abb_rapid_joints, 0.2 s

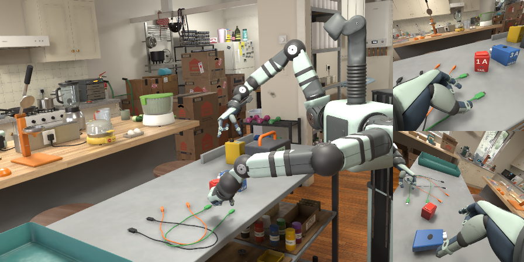R joints 169 13 -34 117 -37 -23 -12, 455 -296 232, -3 36 -93, 100 8 -1, 59, tips 12 -10 103, 13 85 105, 5 37 62, -8 34 56. L joints 88 26 84 64 41 -36 -68, 564 22 63, -45 -46 -77, -71 70 0, 22, tips 13 -16 105, 13 -64 105, 5 -37 62, -8 -34 55. Torso joints 693. Base. Camera 852 1224 573, -16 -97 -20, -98 18 -7
T_ROB_R: MoveAbsJ [169.2,12.7,-33.7,117.1,-36.6,-23.0,-11.6], vmax, fine, tool0;
T_ROB_R: g_MoveTo 58.5;
T_ROB_R: Set_thumb [12.4,-10.2,103.3];
T_ROB_R: Set_index [12.8,85.3,105.0];
T_ROB_R: Set_middle [4.9,36.5,62.3];
T_ROB_R: Set_ring [-8.4,33.7,55.5];
T_ROB_L: MoveAbsJ [87.7,26.4,84.3,64.1,41.0,-36.3,-68.5], vmax, fine, tool0;
T_ROB_L: g_MoveTo 21.6;
T_ROB_L: Set_thumb [13.0,-16.0,104.5];
T_ROB_L: Set_index [13.1,-63.6,105.4];
T_ROB_L: Set_middle [5.1,-36.9,62.0];
T_ROB_L: Set_ring [-8.3,-33.8,55.5];
Set_torso [693.2];
Set_base [0.0,0.0,0.0];

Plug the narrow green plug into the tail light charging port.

T_ROB_R: g_MoveTo 58.7;
T_ROB_R: Set_thumb [12.5,-10.3,103.4];
T_ROB_R: Set_index [12.9,88.3,104.3];
T_ROB_R: Set_middle [4.9,36.5,62.2];
T_ROB_R: Set_ring [-8.4,33.7,55.4];
T_ROB_L: MoveAbsJ [85.4,25.8,84.5,64.7,39.0,-33.4,-67.6], vmax, fine, tool0;
T_ROB_L: g_MoveTo 20.9;
T_ROB_L: Set_thumb [12.5,-16.1,104.4];
T_ROB_L: Set_index [13.1,-63.0,105.3];
T_ROB_L: Set_middle [5.1,-36.9,62.1];
T_ROB_L: Set_ring [-8.3,-33.8,55.6];
